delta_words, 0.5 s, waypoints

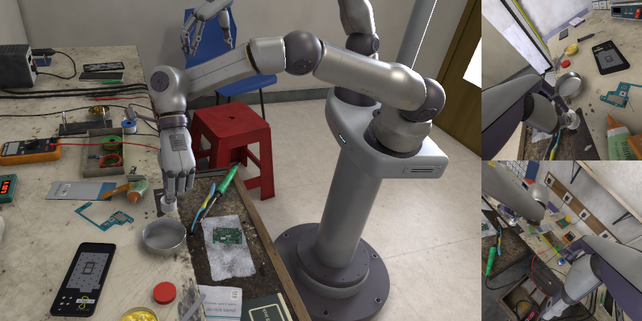R -61 353 1027, 0 100 0, -84 0 -54, 106, tips 16 -12 136, 28 115 137, 5 116 138, -18 116 134. L -121 567 643, -9 100 -2, -41 -2 91, 0, tips 18 -40 137, 23 -63 138, 5 -33 93, -11 -31 88. Camera 613, 4 58 81, 100 -7 0

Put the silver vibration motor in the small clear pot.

L up 15 near 1t498501500i500500500m500499504r500500500
